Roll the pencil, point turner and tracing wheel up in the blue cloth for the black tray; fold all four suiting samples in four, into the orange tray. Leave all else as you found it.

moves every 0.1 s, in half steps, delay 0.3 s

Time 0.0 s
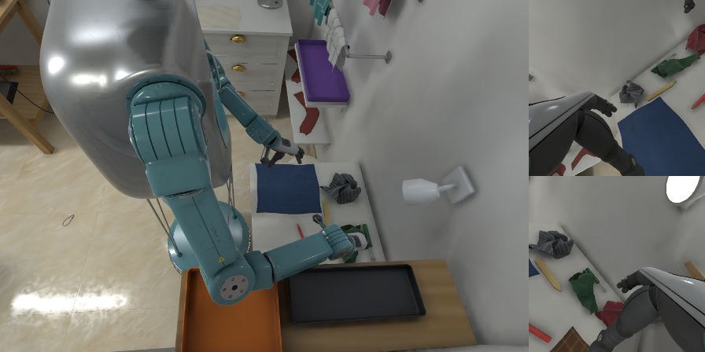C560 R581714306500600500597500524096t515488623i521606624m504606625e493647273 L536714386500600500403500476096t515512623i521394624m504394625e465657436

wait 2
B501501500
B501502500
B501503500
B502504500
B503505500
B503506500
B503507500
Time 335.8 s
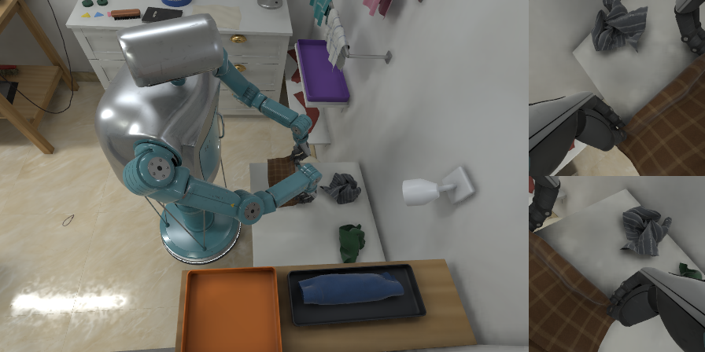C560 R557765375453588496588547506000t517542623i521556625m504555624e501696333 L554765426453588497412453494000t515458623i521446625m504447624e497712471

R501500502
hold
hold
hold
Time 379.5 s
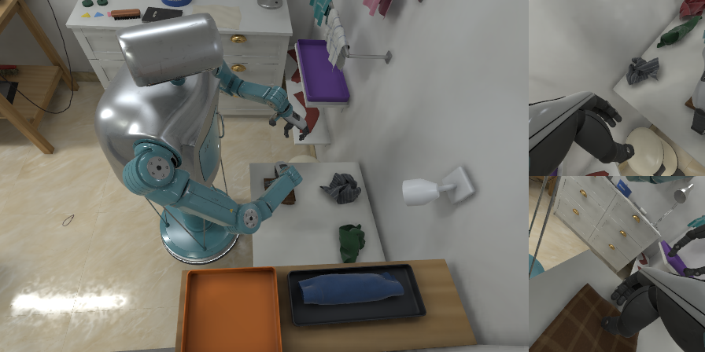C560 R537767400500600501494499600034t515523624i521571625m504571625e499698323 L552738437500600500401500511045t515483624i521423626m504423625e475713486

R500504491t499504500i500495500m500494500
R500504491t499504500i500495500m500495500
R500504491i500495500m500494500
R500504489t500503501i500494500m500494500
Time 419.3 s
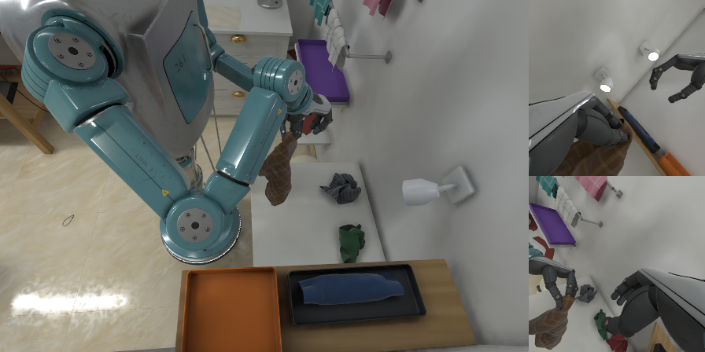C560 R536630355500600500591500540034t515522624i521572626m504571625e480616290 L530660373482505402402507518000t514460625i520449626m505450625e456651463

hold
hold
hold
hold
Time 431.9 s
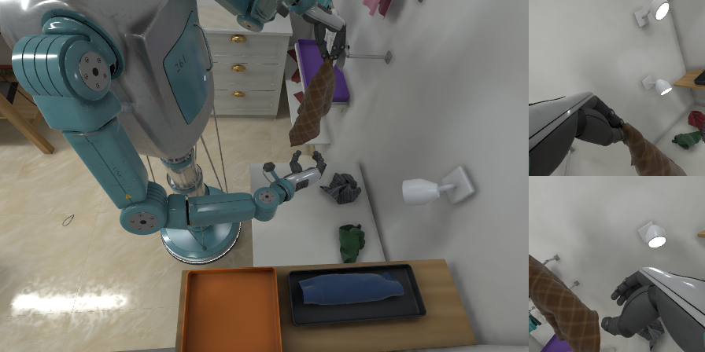C560 R545667363513524596599495488034t515522624i521572626m504571625e446646307 L553618408521593471405526517000t515459625i524450626m505451625e500628478

L496500502502532495500
L496500502503532497500
L496502502503532497500
L496500502502532495500
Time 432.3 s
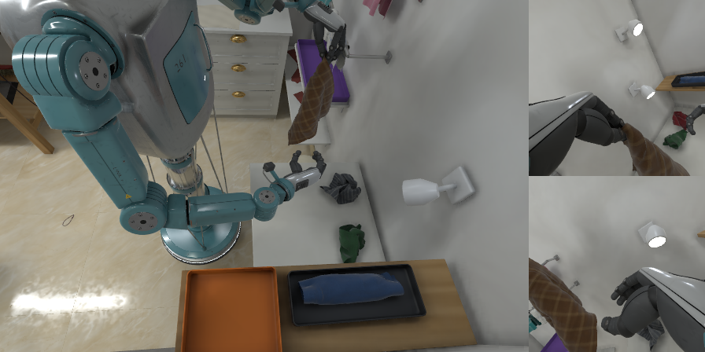C560 R545667363513524596599495488034t515522624i521572626m504571625e446646307 L552618408517593468413530539000t515458625i524450626m505450625e497626485

L496500502502532495500
L496500502502534495500
L496500502501534497500
L496500502501532497500
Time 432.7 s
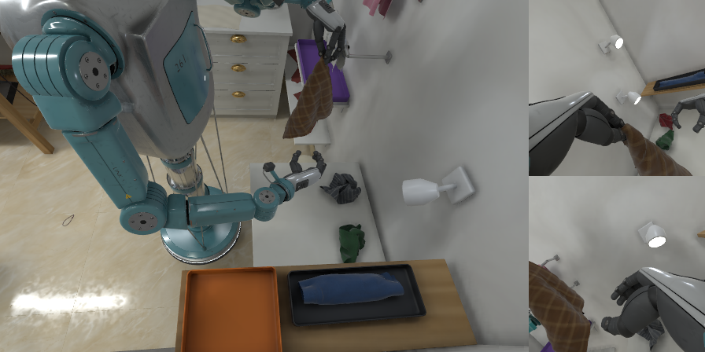C560 R545667363513524596599495488034t515522624i521572626m504571625e446646307 L551618408512593466426531559000t514458625i524451625m505450625e497623489

L496500502502532495500
L496502500502532495500
L496502500503532497500
L496500500503534497500
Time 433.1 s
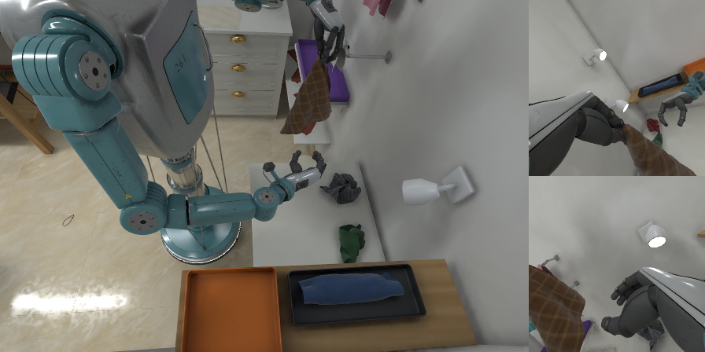C560 R545667363513524596599495488034t515522624i521572626m504571625e446646307 L550618408507593465443532576000t514458625i523451625m505450625e498620491

L496500500502534495500
L496500502502532495500
L496502502503532497500
L496500502503532497500
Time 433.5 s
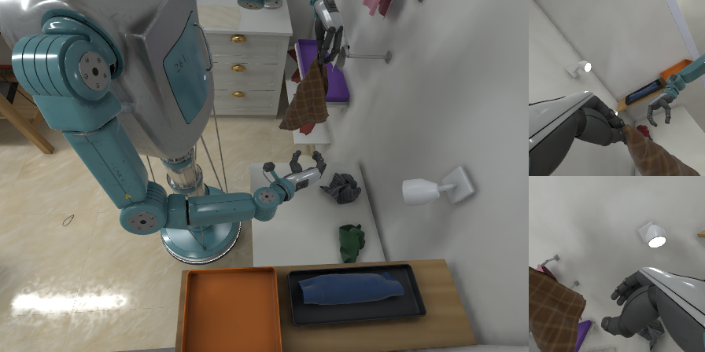C560 R545667363513524596599495488034t515522624i521572626m504571625e446646307 L549618409501594466464533588000t513458625i523451625m505450625e500619490

L496500500502532495500
L496500500502534495500
L496502500503534497500
L496500500503532497500
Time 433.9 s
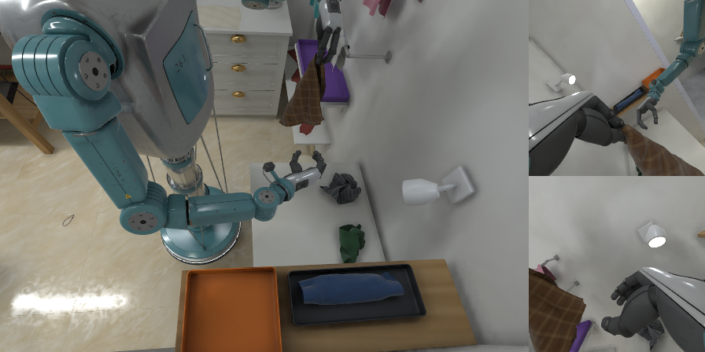C560 R545667363513524596599495488034t515522624i521572626m504571625e446646307 L548618409496594467487532594000t513458625i523452625m505449625e504617487

L496500502502532495500
L496500502502532495500
L496502500503532497500
L496502500505532496500
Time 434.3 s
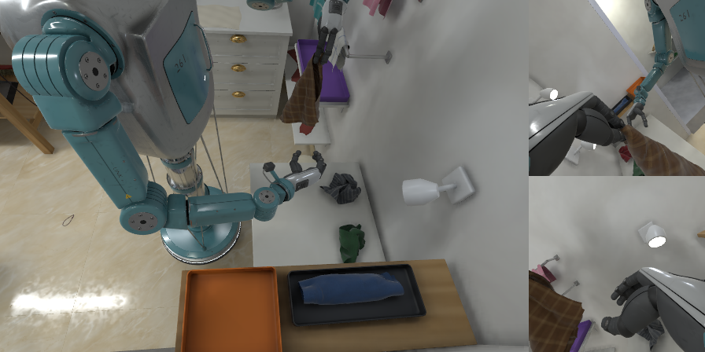C560 R545667363513524596599495488034t515522624i521572626m504571625e446646307 L547619409492595471514530594000t513458625i523452625m505449625e509615483

L496500500504532494500
L496500500502532495500
L496500500503530497500e518480481
L497500499501520497500
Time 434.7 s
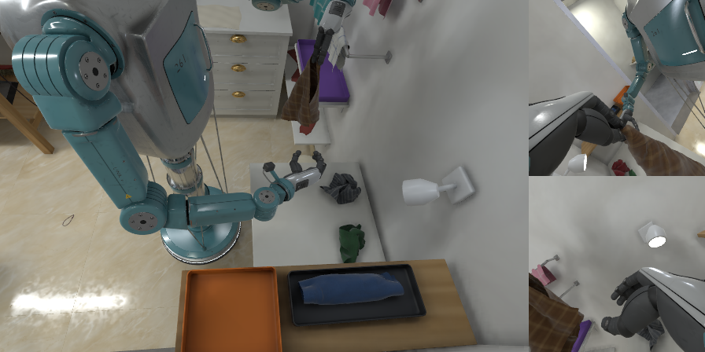C560 R545667363513524596599495488034t515522624i521572626m504571625e446646307 L546619409489596475534528590000t512458625i523452625m505449626e513612478

hold
hold
hold
hold
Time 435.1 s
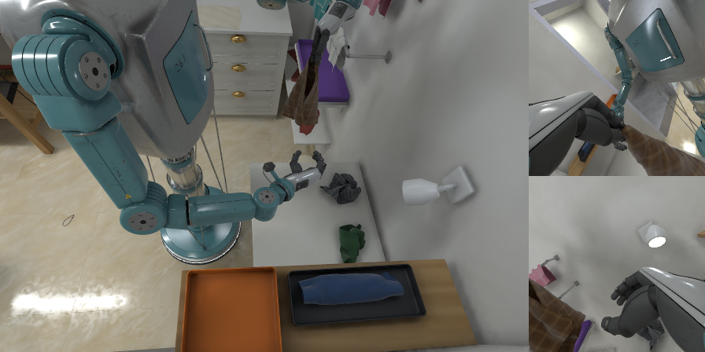C560 R545667363513524596599495488034t515522624i521572626m504571625e446646307 L545619409487597477550526582000t512458625i523452625m505448626e515609475

hold
hold
hold
hold
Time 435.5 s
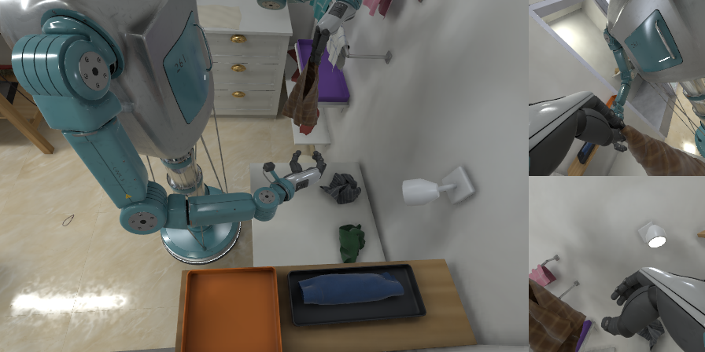C560 R545667363513524596599495488034t515522624i521572626m504571625e446646307 L545619409487597477550526583000t512458625i523452625m505448626e515609475

hold
hold
hold
hold
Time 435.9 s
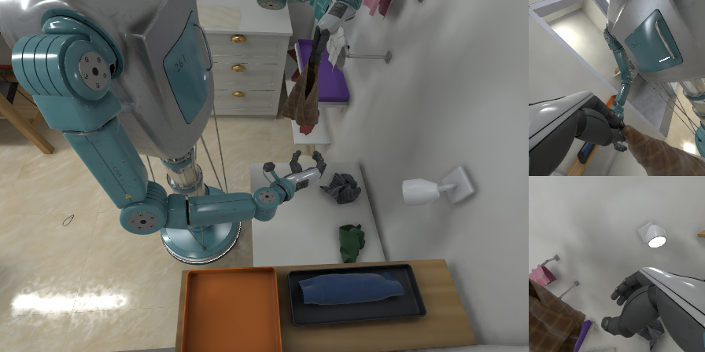C560 R545667363513524596599495488034t515522624i521572626m504571625e446646307 L545619409487597477550526583000t512458625i523452625m505448626e515609475

hold
hold
hold
hold
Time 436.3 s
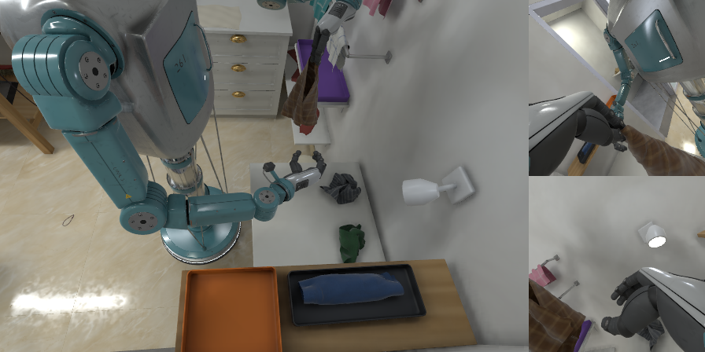C560 R545667363513524596599495488034t515522624i521572626m504571625e446646307 L545619409487597477550526583000t512458625i523452625m505448626e515609475

hold
hold
hold
hold
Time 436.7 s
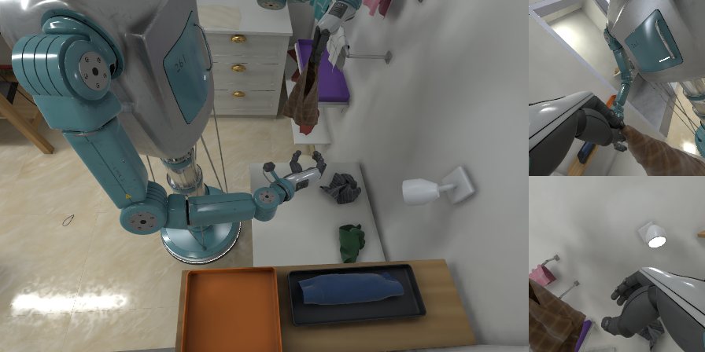C560 R545667363513524596599495488034t515522624i521572626m504571625e446646307 L545619409487597477550526583000t512458625i523452625m505448626e515609475

hold
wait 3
R502498504500498500500t500501500i500498500m500499500
R505494515498486501500t500503500i500497500
R506492528494474501500t501508499i500494499m500497499
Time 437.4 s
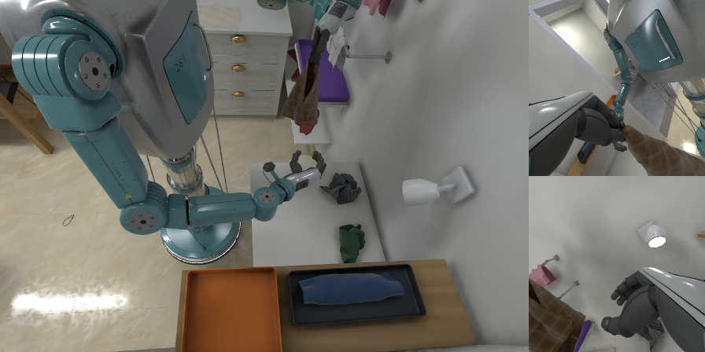C560 R545667363513524596599495488034t515522624i521572626m504571625e446646307 L545619409487597477550526583000t512458625i523452625m505448626e515609475

R508490534492468501500t500502500i500497500m500499500
R509488535490468502500t500499500i500501500
R509488535490468502500
R506490534492466501500i500502500
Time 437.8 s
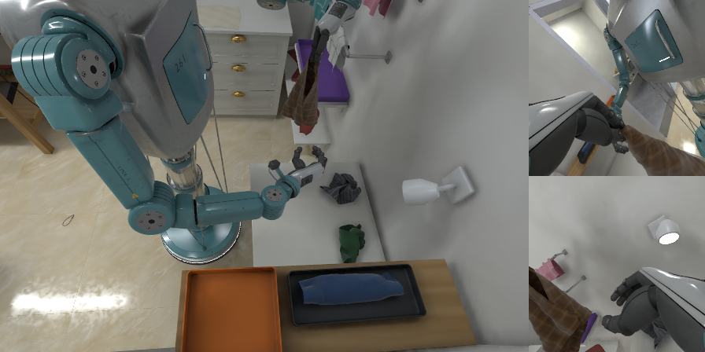C560 R546666368498527596600496504026t516527624i521567625m504569625e453644307 L545619409487597477550526583000t512458625i523452625m505448626e515609475

R507488536493466503500
R509488535493468503500
R510488537492468501500
R508488538492468501500
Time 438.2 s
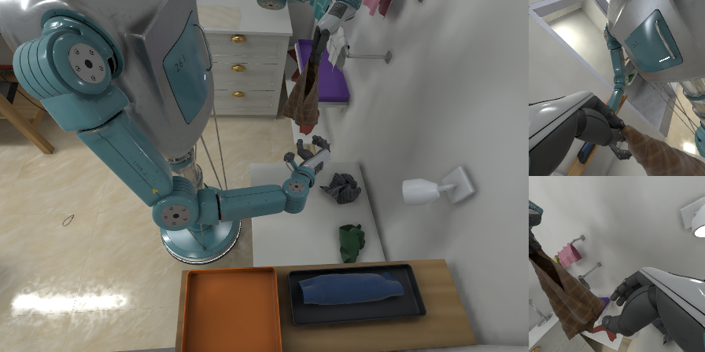C560 R546663375474533591596498528030t515524624i521569626m504570625e467639309 L545619409487597478550526583000t512458625i523452625m505448626e515609475

R508488538490466502500
R506490534490468502500
R503492523494480501500
hold
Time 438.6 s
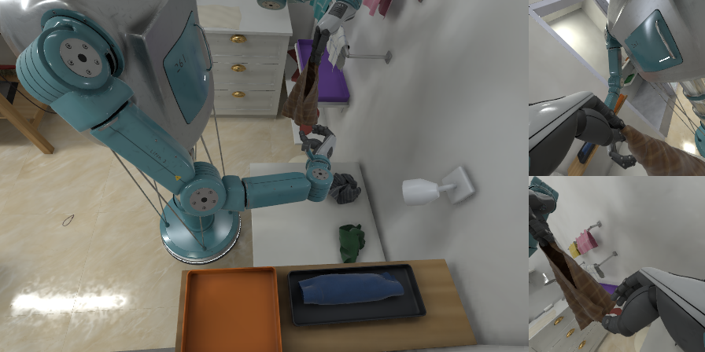C560 R547661382453537580587502550030t515524624i521569626m504570625e481631316 L545619409487597478550526583000t512458625i523452625m505448626e515609475

hold
hold
hold
L501500502
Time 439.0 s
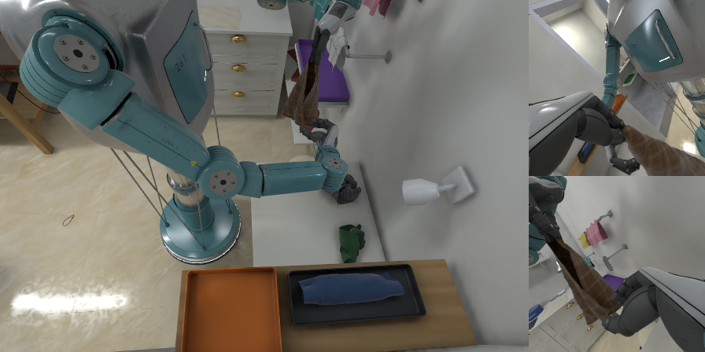C560 R547660385446539575582504557030t515524624i521569626m504570625e486627320 L545619409487597477550526583000t512458625i523452625m505448626e515609475

hold
hold
hold
hold
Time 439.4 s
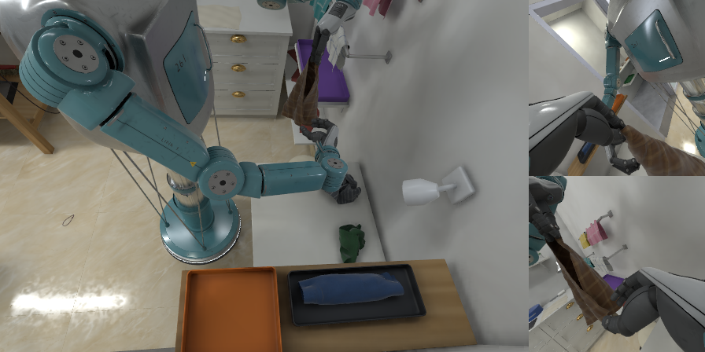C560 R547660385446539575582504557030t515524624i521569626m504570625e486627320 L545619409487597477550526583000t512458625i523452625m505448626e515609475

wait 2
R499504507
R496508515
R494508520
R494508520
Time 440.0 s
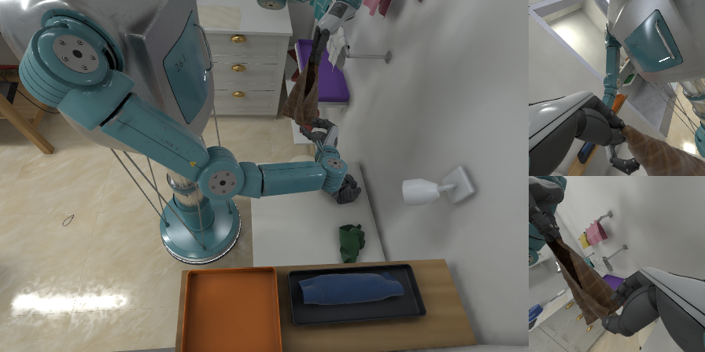C560 R547660385446539575582504557030t515524624i521569626m504570625e486627320 L545619409487597477550526583000t512458625i523452625m505448626e515609475

R491510519
R487510519
R485510520
R486510517
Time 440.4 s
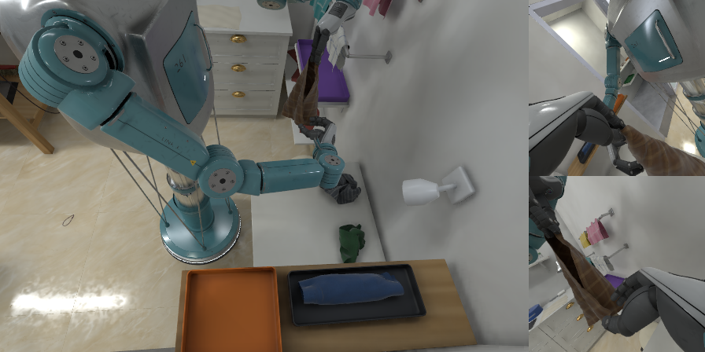C560 R546662389446539575582504557030t515524624i521569626m504570625e485628322 L545619409487597477550526583000t512458625i523452625m505448626e515609475

R486510517
R486508517
hold
R497502503
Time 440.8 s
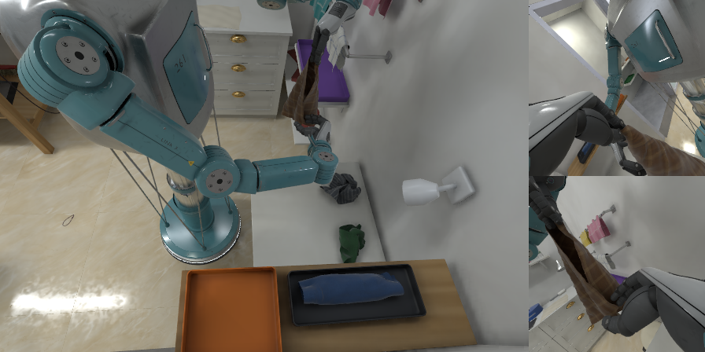C560 R543664393446539575582504557030t515524624i521569626m504570625e483631323 L545619409487597477550526583000t512458625i523452625m505448626e515609475

R500500500
hold
hold
hold
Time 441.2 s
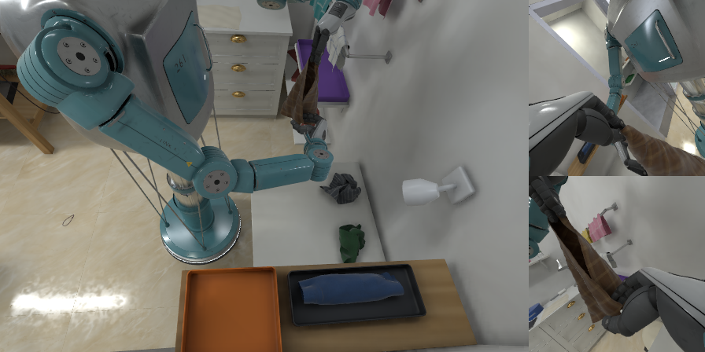C560 R542665395446539575582504557030t515524624i521569626m504570625e482632323 L545619409487597477550526583000t512458625i523452625m505448626e515609475

hold
hold
hold
Rt500501500i500498500m500498500
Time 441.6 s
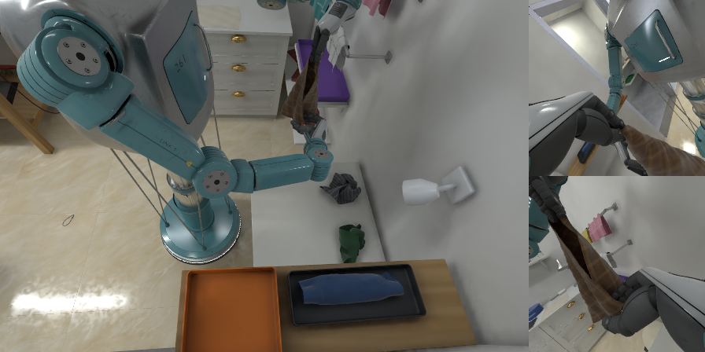C560 R542665395446539575582504557030t515524624i521569626m504570625e482632323 L545619409487597477550526583000t512458625i523452625m505448626e515609475

Rt500504500i500494500m500495500
Rm500495500
Rt500504500i500494500m500495500
Rt500504500i500494500m500495500
Ri500494500m500495500
Rt500503500i500494500m500495500
Rt500503500i500494500m500495500
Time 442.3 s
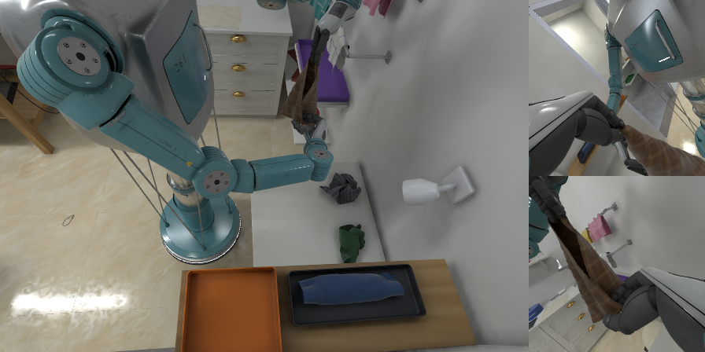C560 R542665395446539575582504557020t515528624i521563626m504564625e482632323 L545619409487597477550526583000t512458625i523452625m505448626e515609475

Rt500504500i500494500m500495500
Rt500504500i500493499m500495499
Rt500504500i500493499m500494500
Rt500504500i500494499m500495500
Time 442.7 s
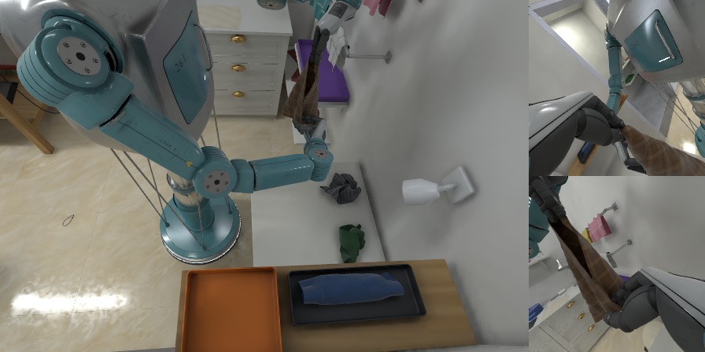C560 R542665395446539575582504557010t515532624i521556626m504558626e482632323 L545619409487597477550526583000t512458625i523452625m505448626e515609475

Rt500504500m500495500
Rt500505500m500495500
Rt500506500m500496500
Rt500507500
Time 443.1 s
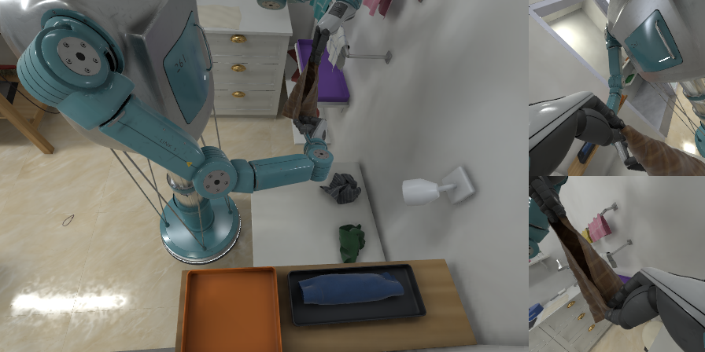C560 R542665395446539575582504557000t516536625i521549625m504551626e482632323 L545619409487597477550526583000t512458625i523452625m505448626e515609475

Rt500508497i499495498m500497498
R497500499t501515495i499490496m500494497
Rt502521492i498485494m501492496
hold
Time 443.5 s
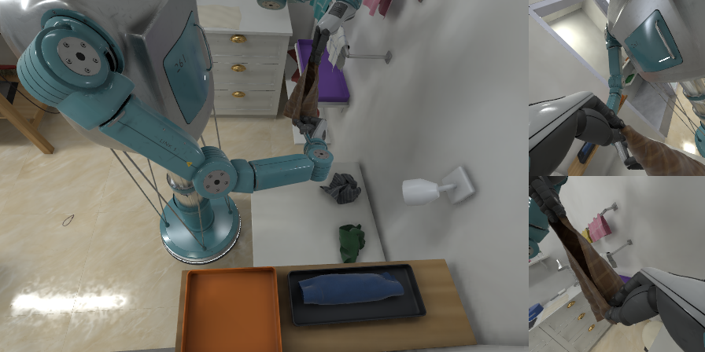C560 R542665395446539575582504557000t515537626i521550626m504549626e482632323 L545619409487597477550526583000t512458625i523452625m505448626e515609475

hold
hold
hold
hold
